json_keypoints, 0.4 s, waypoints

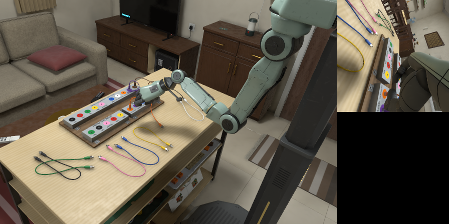R 647 92 115, 55 -8 -83, 28 96 10, 7, tips 22 38 129, 24 75 131, 8 52 90, -14 49 79. Base. Camera -179 964 931, 49 -65 -58, -76 -64 9
{"arm": {"points": [581.2, 100.7, 214.5, 643.7, 78.7, 113.6, 651.1, 104.4, 116.1], "thumb": [22.5, 37.8, 128.5], "index": [23.8, 75.3, 130.6], "middle": [8.2, 52.1, 89.5], "ring": [-13.5, 48.8, 79.2]}, "base": [0.0, 0.0, 0.000]}

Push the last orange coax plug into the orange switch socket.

{"arm": {"points": [603.5, 66.3, 216.2, 618.5, 56.7, 96.8, 625.9, 82.7, 98.7], "thumb": [22.6, 38.6, 128.5], "index": [24.3, 74.5, 130.5], "middle": [8.2, 52.2, 89.0], "ring": [-13.5, 48.6, 78.4]}}
